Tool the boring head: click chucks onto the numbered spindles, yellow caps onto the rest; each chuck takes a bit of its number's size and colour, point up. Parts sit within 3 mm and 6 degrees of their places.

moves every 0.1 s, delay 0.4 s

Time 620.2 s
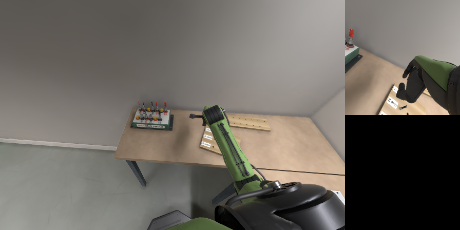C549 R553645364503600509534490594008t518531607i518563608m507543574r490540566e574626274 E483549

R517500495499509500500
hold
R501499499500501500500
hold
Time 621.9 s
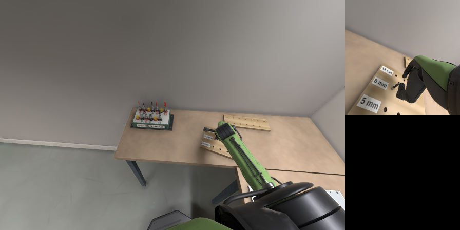C549 R572673358504600507541492591008t518531607i518563608m507543574r490540566e584624262 E483549

hold
hold
Rt500505500i501495500
hold
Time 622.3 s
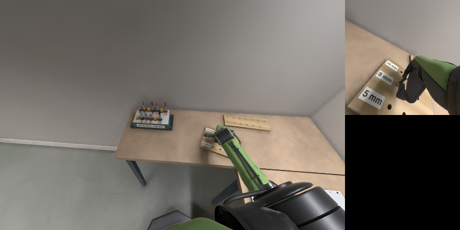C549 R572678358503600507538492592008t518531607i518563608m507543574r490540566e583625261 E483549

Ri501494500
Ri500494500
Rt500501500i500495500
Rt500501500i501494500
Rt500499499i500498499
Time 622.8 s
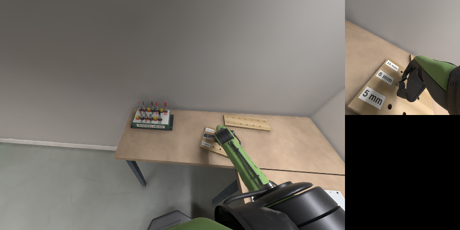C549 R572678358503600507538492592001t518535607i519559608m507543574r490540566e583625261 E483549

Rt500501498i500498498m500500497r500500498
R500497500500501500500r500500497
R500490500500502500500t501505498i501496498m500500497
R499478500500505500500m500500497r500500497
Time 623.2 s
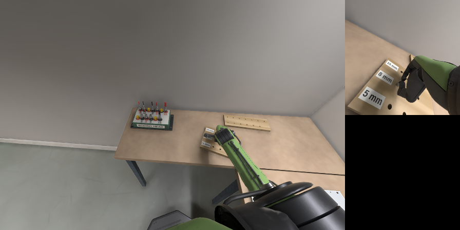C549 R572677358503600507538492592000t517535607i519554609m507543574r490540566e583625261 E483549

R499466500500508500500m500500497r500500497
R499456500500511500500m500500497
R498450500500512500500m500500497r500501498
R492449503500509500500r500501498
